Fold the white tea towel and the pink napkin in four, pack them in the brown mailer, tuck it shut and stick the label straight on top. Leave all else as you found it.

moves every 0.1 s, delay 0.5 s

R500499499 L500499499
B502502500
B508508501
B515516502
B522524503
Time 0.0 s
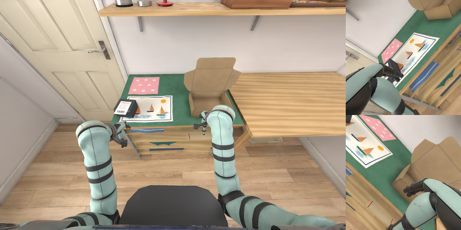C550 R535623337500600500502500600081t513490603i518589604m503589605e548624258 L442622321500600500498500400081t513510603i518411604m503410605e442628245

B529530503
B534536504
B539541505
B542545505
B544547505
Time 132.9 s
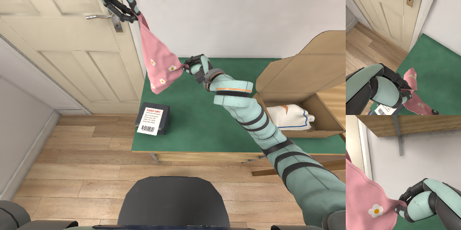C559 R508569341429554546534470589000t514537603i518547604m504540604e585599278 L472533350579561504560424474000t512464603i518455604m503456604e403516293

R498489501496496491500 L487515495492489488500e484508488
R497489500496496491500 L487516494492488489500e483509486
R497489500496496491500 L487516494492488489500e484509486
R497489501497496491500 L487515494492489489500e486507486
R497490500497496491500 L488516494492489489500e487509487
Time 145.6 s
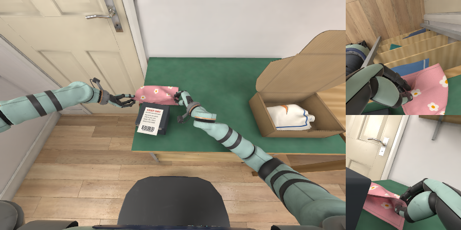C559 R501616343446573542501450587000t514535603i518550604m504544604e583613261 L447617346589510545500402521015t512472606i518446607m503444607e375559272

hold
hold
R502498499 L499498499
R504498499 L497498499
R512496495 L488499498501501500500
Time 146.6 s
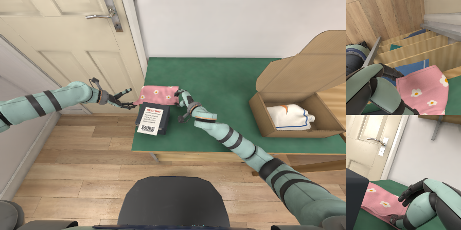C559 R502616342446573542501450587028t513519604i518559605m504559605e584612261 L445617346589510545500402521080t513507604i518415605m503414606e375559271

R508489498497499495500 L499509516507516499500e524531519
L502508514507515499500e528526521
L506506512507515498500e531522523
L509506510507515498500e534518524
L508505506504510499500e525511518
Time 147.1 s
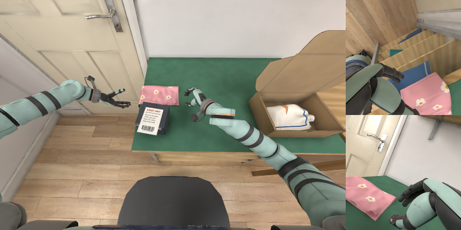C559 R514609338452580537496456590028t513519604i518560605m504559605e596605261 L436620350596505528501401513080t513507604i518415605m503414606e376565271

Le512504508
L502498499501500501500
hold
L500498499
hold
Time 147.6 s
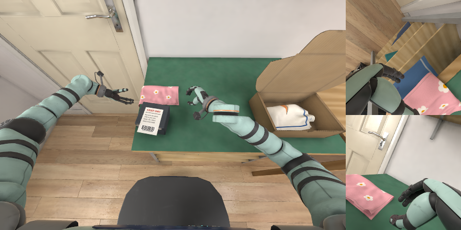C559 R516608338455582535494458591028t513519604i518560605m504559605e598603263 L438625356600499499499400500080t513507604i518415605m503414606e391579282

hold
hold
R516492492497499496500e516485502 L508499498
R532485486495499492500e531471501 L516500497e506509500
R539482483493499490500e536463498 L522500497
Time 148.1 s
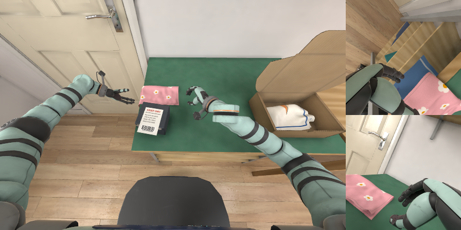C559 R516608338455582535494458591028t513519604i518560605m504559605e598603264 L439625356600500498500400500080t513507604i518415605m503414606e393580284

R542481481492498490500e537457495 L524500497
R543480481492498489500 L525498498
R543481481492498489500 L523498499
R543480481492498489500 L518497499
R543480481492498489500 L513496498
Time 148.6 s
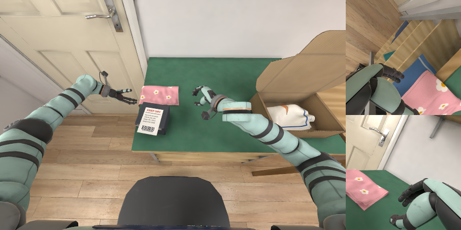C559 R525604334461587530490463592028t513519604i518560605m504559605e605597263 L443626356600500498500400500080t513507604i518415605m503414606e393581283

R542481481492499489500 L507493498
R542481481492499489500 L501491499
R540482482492498489500 L495491499
R535484484493498491500 L492491499
R526487487495499493500 L491491499
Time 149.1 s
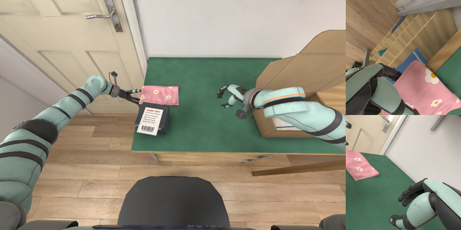C559 R548595324479596516481480596028t513519604i518560605m504559605e624570256 L455626355600500498500400500080t513507604i518415605m503414606e395583284

R517490491496500495500 L491491499
R509494495 L492493500
R504497497499500499500 L494494500
L497496499
hold
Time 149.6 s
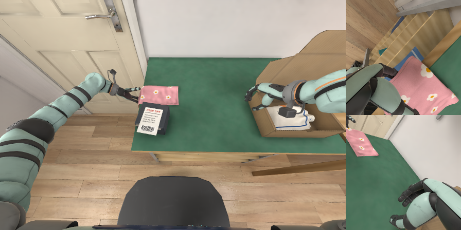C559 R570586315496600503476496597028t512519604i518560605m504559605e630535240 L454622355600500498500400500080t513507604i518415605m503414606e394582284

hold
hold
hold
hold
R501499497
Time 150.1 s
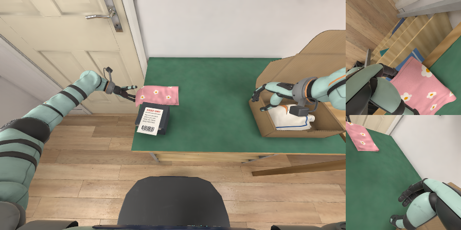C559 R573585313500600500476500597028t512519604i518560605m504559605e626520236 L451619355600500498500400500080t513507604i518415605m503414606e392580283

L499499499
hold
hold
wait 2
L499498499t500493500i500506500m500505499
L497499499t500488500i500512500m500510499
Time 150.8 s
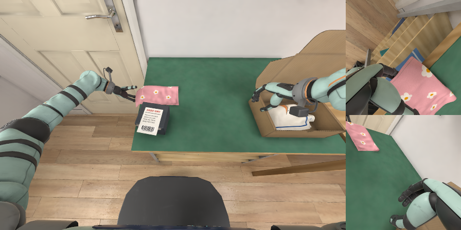C559 R573585313500600500476500597028t512519604i518560605m504559605e626520236 L450619355600500498500400500080t513507604i518415605m503414606e392580283

L495500499t500488500i500512500m500512500
L495500499t500489500i500511500m500513501
L496501499t500488500i500512500m500512500
L496502499t500487500i500512500m500512500
L496502499t500489500i500512500m500512500
L497502499t500490500i500512500m500512500
L499502499t500490500m500511500
L499501499t500491500i500506500m500506500
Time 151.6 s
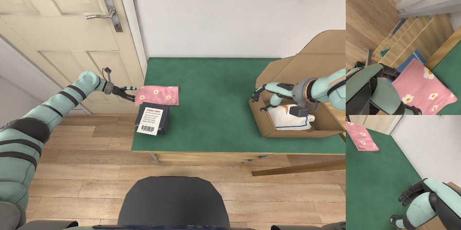C559 R573585313500600500476500597028t512519604i518560605m504559605e626520236 L449620356600500498500400500055t513494605i518428605m503427605e392580283

Lt500496500i500504500m500504500
Lt500500499i500502500m500501500
Lt500495498i499505498m500504499
Lt500498500i500501500m500501500
hold
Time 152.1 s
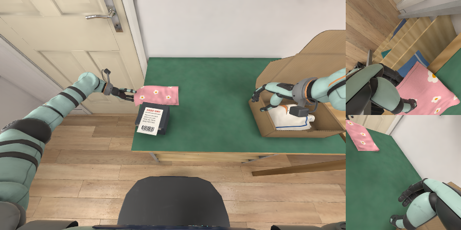C559 R573585313500600500476500597028t512519604i518560605m504559605e626520236 L447622356600500498500400500020t513478605i518446606m503445606e393581283

hold
Li500499500
hold
Lt500499500i500502500m500502500
L500498499t500495500i500505500m500505500
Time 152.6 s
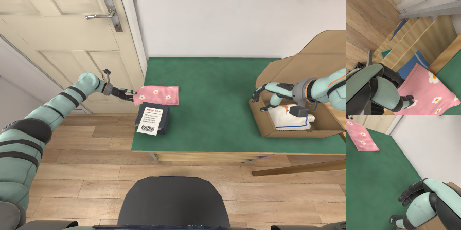C559 R573585313500600500476500597028t512519604i518560605m504559605e626520236 L447622356600500498500400500008t513471604i517451605m503450605e393581283

Lm500506500
Lt500495500i500506500m500506500
L500498499t500495500i500506500m500506500
Lt500495500i500506499m500506500
L500497499t500493499i500507498m500506499
Li499505498m500504498
Lt501484495i498510496m501507496
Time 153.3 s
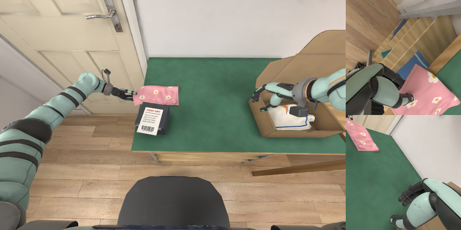C559 R573585313500600500476500597028t512519604i518560605m504559605e626520236 L447622356600500498500400500002t513468605i518454606m503454606e393581283

L500497498t502476490i497515493m501509494
Lt503472488i498517492m501510495
L505486499500501505500
L511469499500502512500
L516458498501503516500
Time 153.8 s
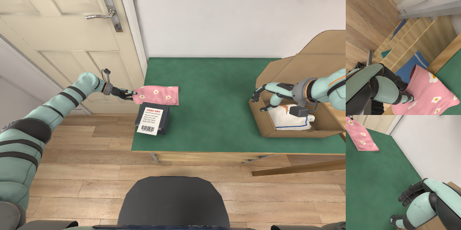C559 R573585313500600500476500597028t512519604i518560605m504559605e626520236 L447622356600500498500400500000t513469606i518458605m503458606e393581283

L520455498501503517500
L522457498502506516500
L522462499503510514500
L521464499503512513500
L523464499503513513500
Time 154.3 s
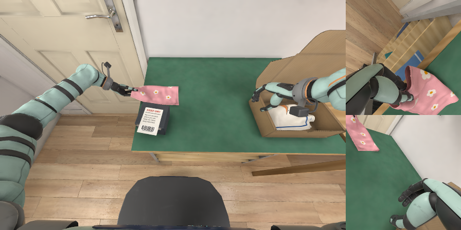C559 R573585313500600500476500597028t512519604i518560605m504559605e626520236 L450614355599512496512401499000t513467606i518459605m505460606e390575284

L525464498503513513500
L525463498503512513500
L527465497504512513500
L528468497504513513500
L524474497504515510500
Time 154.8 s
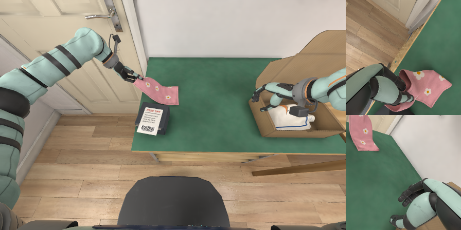C559 R573585313500600500476500597028t512519604i518560605m504559605e626520236 L461593355590540483538408490000t512468606i518459605m506460606e394558293

L519481497504516506500
L517485498504517503500
L516486498504518502500
L516487497505518503500
L517487496505517503500
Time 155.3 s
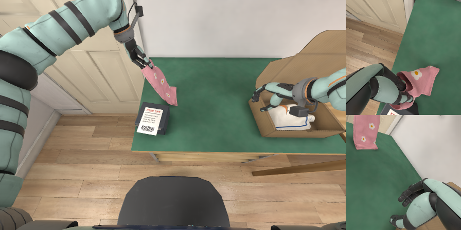C559 R573585313500600500476500597028t512519604i518560605m504559605e625520236 L475576354571561466555421473000t511468606i518461605m506460606e409542302

L518487496504517503500
L518487496504517503500
L517489495505517503500
L516489494505518503500
L515489493505518503500
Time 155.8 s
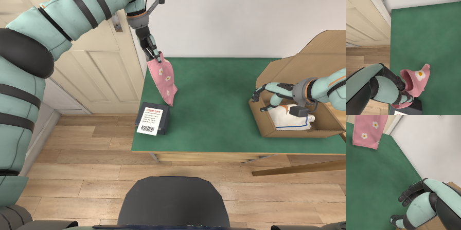C559 R573585313500600500476500597028t512519604i518560605m504559605e625520236 L484569352552569450547428449000t511468606i518460605m506459606e422536306

L515491492504517503500
L514492490504517503500
L512492489504517503500e515502500
L510493489504518501500
L509495489503518500500
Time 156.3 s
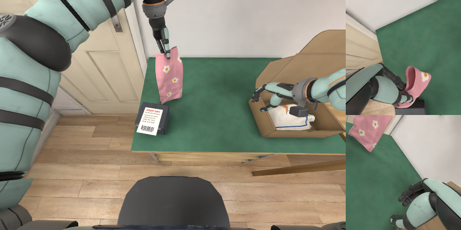C559 R573585313500600500476500597028t512519604i518560605m504559605e625520236 L494564350529576442531435430000t511468606i518461605m506459606e434532307

L507496489502518499500
L506495488502518499500
L505496488502518499500
L505497487502518499500
L505497486502518499500
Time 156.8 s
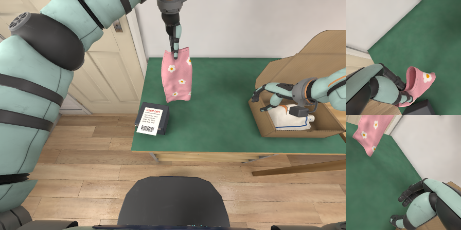C559 R573585313500600500476500597028t512519604i518560605m504559605e625520236 L500560345506582442508442419000t511468606i518461605m506459606e442531307

L504497485501518499500
L503498484501518499500
L503499484502518499500e501511501
L503499484502518499500e502512501
L502499483501518499500
